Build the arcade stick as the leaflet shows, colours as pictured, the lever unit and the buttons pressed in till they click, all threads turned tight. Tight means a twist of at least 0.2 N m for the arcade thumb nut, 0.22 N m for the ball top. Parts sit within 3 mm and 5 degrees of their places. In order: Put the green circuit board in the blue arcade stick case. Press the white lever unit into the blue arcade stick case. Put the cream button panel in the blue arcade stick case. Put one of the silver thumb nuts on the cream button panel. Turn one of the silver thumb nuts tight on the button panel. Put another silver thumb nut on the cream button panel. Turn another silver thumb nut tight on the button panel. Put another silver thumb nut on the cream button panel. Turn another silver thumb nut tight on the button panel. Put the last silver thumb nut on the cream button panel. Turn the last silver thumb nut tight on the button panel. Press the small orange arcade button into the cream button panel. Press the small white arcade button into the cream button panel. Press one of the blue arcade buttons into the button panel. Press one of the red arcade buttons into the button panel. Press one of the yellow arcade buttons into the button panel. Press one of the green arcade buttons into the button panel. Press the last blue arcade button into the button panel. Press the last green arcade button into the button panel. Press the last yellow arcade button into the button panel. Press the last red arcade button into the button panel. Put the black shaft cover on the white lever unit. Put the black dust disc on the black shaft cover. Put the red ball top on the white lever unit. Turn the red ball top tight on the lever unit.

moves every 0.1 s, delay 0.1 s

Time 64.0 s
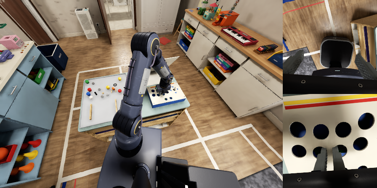C557 R544680362500600500597500524011e506557339 L385603212500600500512500599110e449538168 E417557

R501504499
R500504499
hold
R499501499499500501500
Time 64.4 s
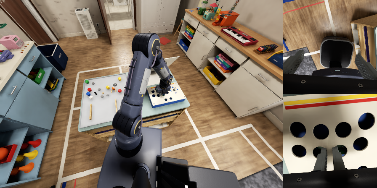C557 R544682362501600501597499524011e506558340 L385603212500600500512500599110e449538168 E417557

hold
R500499499500500500500
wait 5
R500499500500500500513
hold
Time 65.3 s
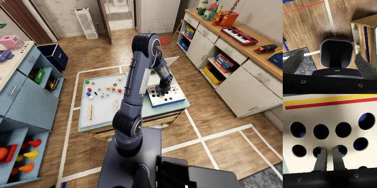C557 R544682362501600500597499524011e506558340 L385603212500600500512500599110e449538168 E417557

R500500499
hold
hold
hold
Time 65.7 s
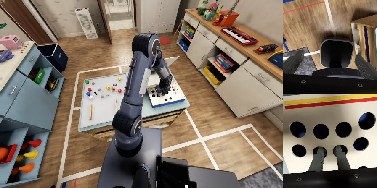C557 R544683362501600500597499524024e506558340 L385603212500600500512500599110e449538168 E417557

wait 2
R501492500
R500485500500499501518
R494479499
R486478499500498500500
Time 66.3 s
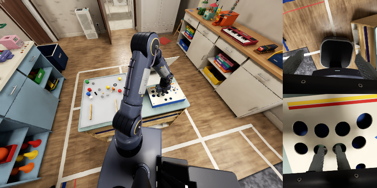C557 R544679362500600500597500525024e505557339 L385603212500600500512500599110e449538168 E417557

R472485499500495500500
R460494500500493500500
R449500500500492500500
R446502501500491500500
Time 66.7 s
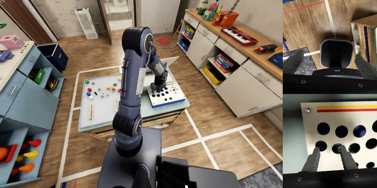C557 R531674362500600500595500532042e499551334 L385603212500600500512500599110e449538168 E417557

R444502500500490500500
R443502500500490501500
R443501500500490501500
R445501500500491500500
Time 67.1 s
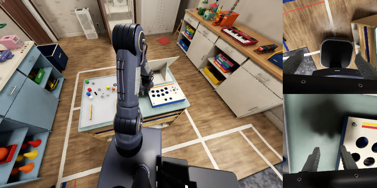C557 R507675363500600500589500545042e491547331 L385603212500600500512500599110e449538168 E417557

R444501500500491500500
R442502500500490501500
R443502501500490501500
R444502500500490500500
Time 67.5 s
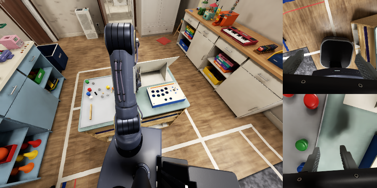C557 R484676363500600500582500557042e485546329 L385603212500600500512500599110e449538168 E417557

R444501500500491500500
R444501500500491501500
R445501500500491501500
R445502500500490500500
